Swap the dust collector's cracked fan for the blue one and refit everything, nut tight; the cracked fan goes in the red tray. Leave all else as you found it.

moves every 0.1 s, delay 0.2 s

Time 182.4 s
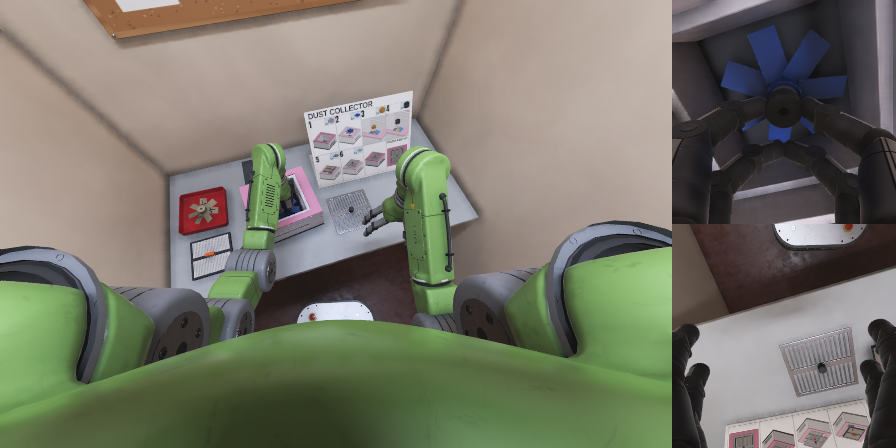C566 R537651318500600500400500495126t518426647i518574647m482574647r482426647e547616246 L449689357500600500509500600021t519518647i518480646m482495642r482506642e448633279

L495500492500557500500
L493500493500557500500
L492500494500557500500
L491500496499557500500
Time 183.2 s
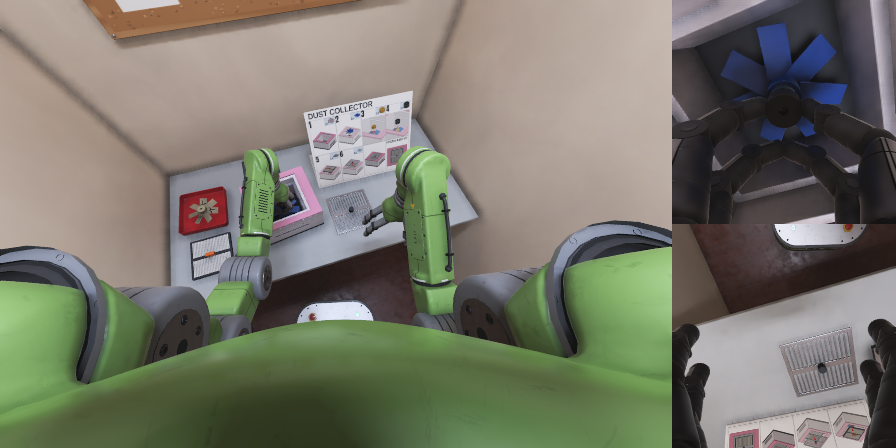C566 R537651318500600500400500495126t518426647i518574647m482574647r482426647e546616246 L444689353500600500599500486021t519518647i518481646m482495642r482506642e446630276

L497500500500519501500
L498500500
hold
L499500499
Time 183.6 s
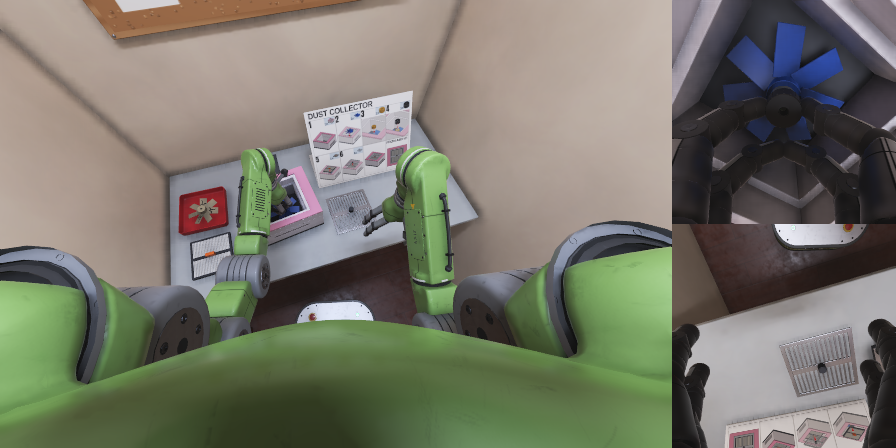C566 R537651318500600500400500495126t518426647i518574647m482574647r482426647e546616246 L443689353500600500584500446021t519518647i518480646m482495642r482506642e446629276

Lt499484494i501522492m500510495r500490495
Lt500495499i500508498m500504499r500496499
L499500499500499500500t500501500i500499500m500499500r500501500
L499500499500498500500t500501500i500499500m500499500r500501500
L500501499500497500500t500501500i500498500m500498500r500502500
L500500499500496500500t500502500i500498500m500498500r500502500
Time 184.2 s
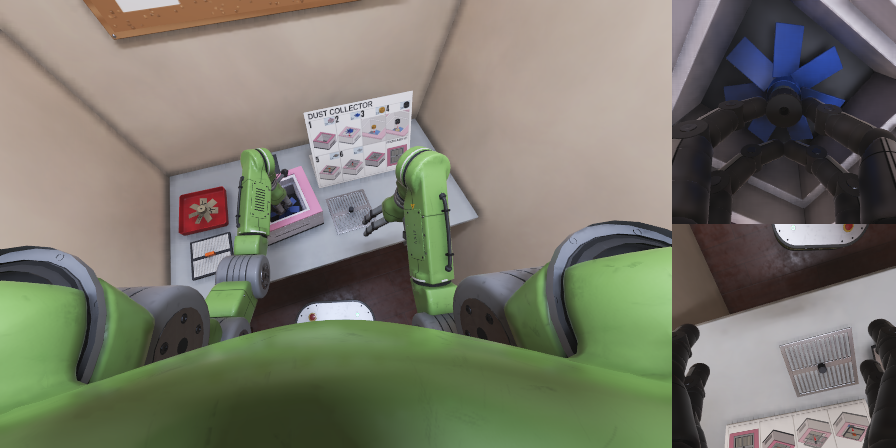C566 R537651318500600500400500495126t518426647i518574647m482574647r482426647e546616247 L443689354500600500584500446025t519520647i518479647m482493643r482507643e446629276

L501499499500493500500t500505500i500495500m500492501r500508501
L502499498500483500500t500508499i500494500m500486503r500513503
L504499498500472500500t500505499i500496500m500485503r500514503
L507499498500458500500t499501499i500499499m500489502r500511502
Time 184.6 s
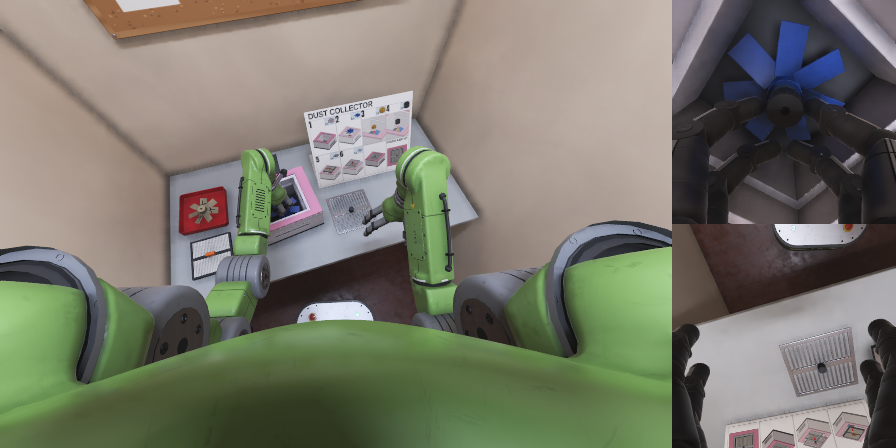C566 R537651318500600500400500495126t518426647i518574647m482574647r482426647e547616247 L443690353500600500591500458034t519525647i518475647m482486644r482514644e446630276

L509499499500447500500i500501500m500493501
L509499500500441500500r500504501
L509500501500440500500
L508499504500439500500
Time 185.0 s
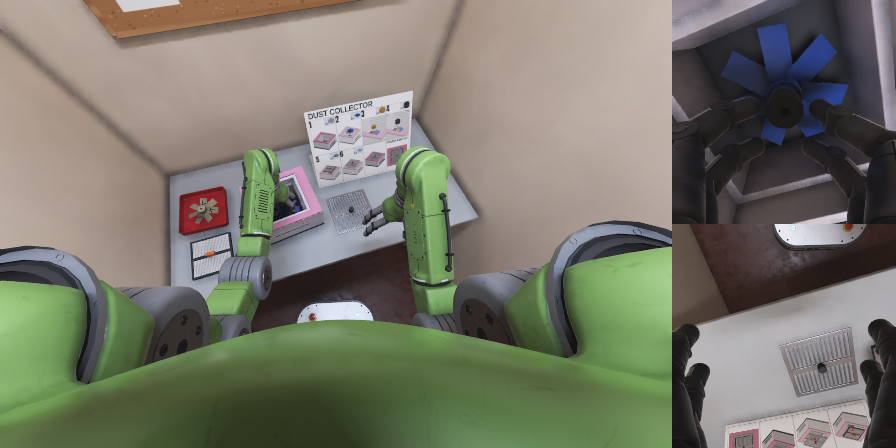C566 R537651318500600500400500495126t518426647i518574647m482574647r482426647e546616247 L446690353500600500597500526037t518526646i518474647m482475646r482525646e447632276

L507499505500440500500
L505499507500440500500
L504500507500440500500
L502499508500440500500
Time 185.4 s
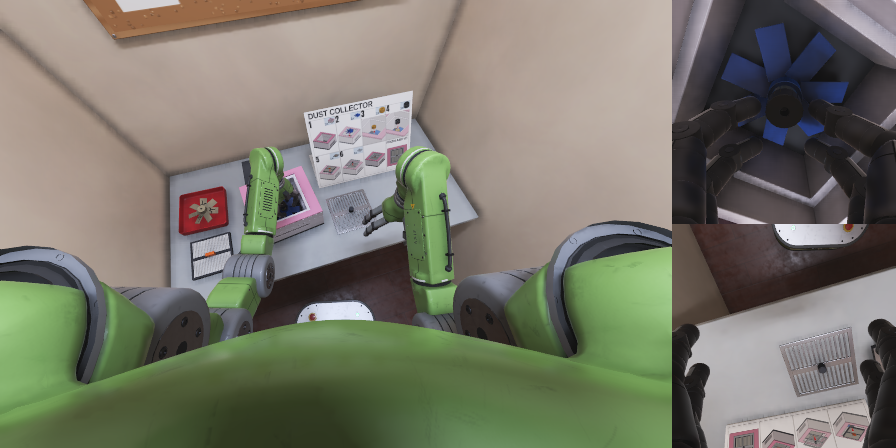C566 R537651318500600500400500495126t518426647i518574647m482574647r482426647e546616247 L449690355500600500543500590036t518526646i518474647m482475646r482526647e448633279

L500499508500440500500
L497499508500439500500
L495500507500439500500
L494500506500439500500
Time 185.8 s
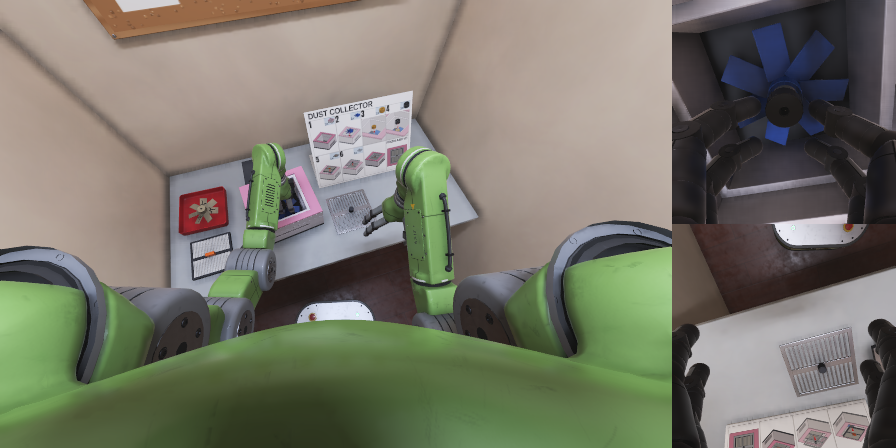C566 R537651318500600500400500495126t518426647i518574647m482574647r482426647e546616246 L449690359500600500460500592036t518526646i518474647m482474646r482526647e448633282

L493499505500440500500
L492499503500440500500
L491499501500440500500
L491499499500440500500
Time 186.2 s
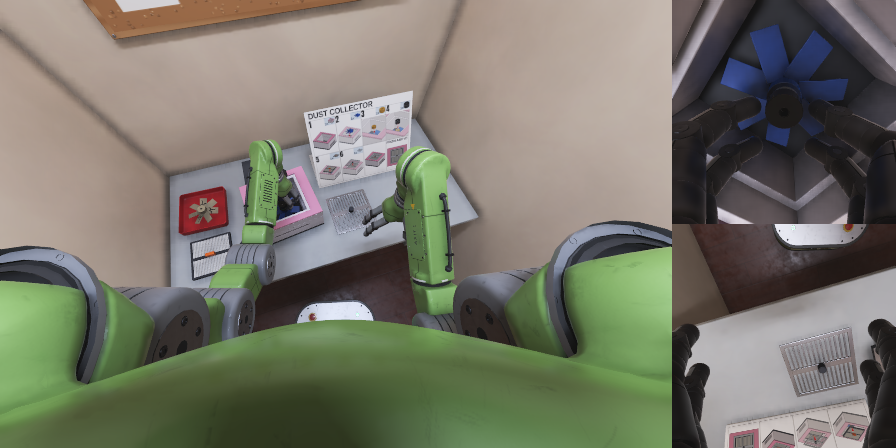C566 R537651318500600500400500495126t518426647i518574647m482574647r482426647e547616246 L446690362500600500404500529036t518526646i518474647m482474646r482526647e447634285

L491499498500440501500
L492499496500440501500
L493500494500439500500
L494500492500439500500
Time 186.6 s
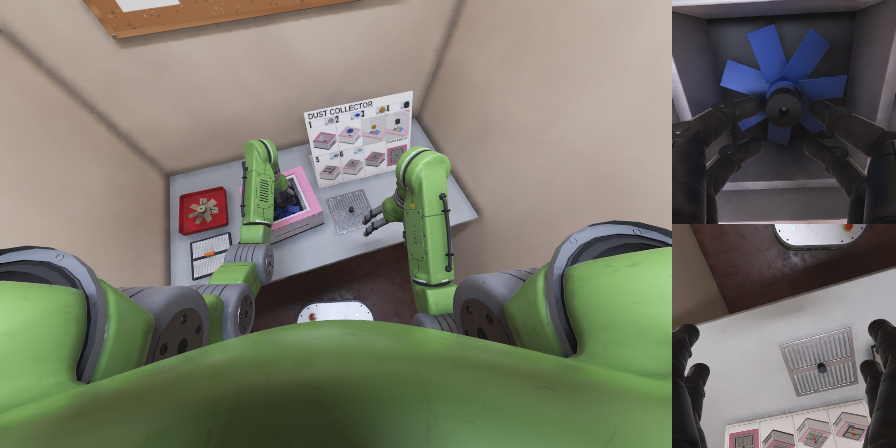C566 R537651318500600500400500495126t518426647i518574647m482574647r482426647e547616246 L443689361500600500416500446036t518526646i518474647m482474646r482526647e446635285

L495500491500440500500
L497499490500440500500
L499499490500442500500
L501499492500452500500
